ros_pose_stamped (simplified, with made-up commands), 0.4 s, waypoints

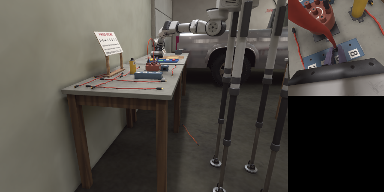R 709 -335 870, 12 67 -73, 99 -16 1, 14. Base. Camera 353 1305 1102, 26 -92 -31, -96 -26 -3
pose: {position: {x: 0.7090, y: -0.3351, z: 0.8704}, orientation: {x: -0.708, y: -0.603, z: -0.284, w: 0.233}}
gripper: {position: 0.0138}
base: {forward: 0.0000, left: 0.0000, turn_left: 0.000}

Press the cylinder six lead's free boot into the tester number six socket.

pose: {position: {x: 0.7090, y: -0.3352, z: 0.8659}, orientation: {x: -0.711, y: -0.601, z: -0.280, w: 0.232}}
gripper: {position: 0.0000}
base: {forward: -0.0001, left: 0.0001, turn_left: 0.000}
